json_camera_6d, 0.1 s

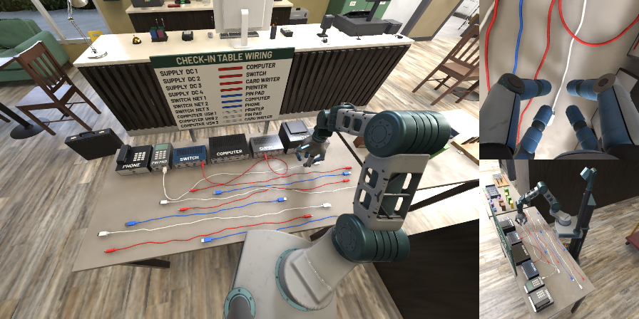R 339 2 813, 0 58 81, 32 -77 55, 37, tips 0 -28 158, 28 0 157, 0 28 158, -28 0 158. Base. Head 16 54. Camera 721, 0 -59 -81
{"arm": {"position": [0.339, 0.002, 0.813], "rotation": [-0.949, -0.254, 0.188, 0.316, -0.771, 0.554], "gripper": 0.037, "thumb": [0.000, -0.028, 0.158], "index": [0.028, 0.000, 0.157], "middle": [0.000, 0.028, 0.158], "ring": [-0.028, 0.000, 0.158]}, "base": [0.000, 0.000, 0.000], "head": [0.279, 0.941]}

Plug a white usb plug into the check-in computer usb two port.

{"arm": {"position": [0.369, -0.004, 0.818], "rotation": [-0.863, -0.409, 0.298, 0.506, -0.699, 0.505], "gripper": 0.037, "thumb": [0.000, -0.028, 0.157], "index": [0.028, 0.000, 0.157], "middle": [0.000, 0.028, 0.158], "ring": [-0.028, 0.000, 0.158]}, "base": [0.000, 0.000, 0.000], "head": [0.278, 0.941]}
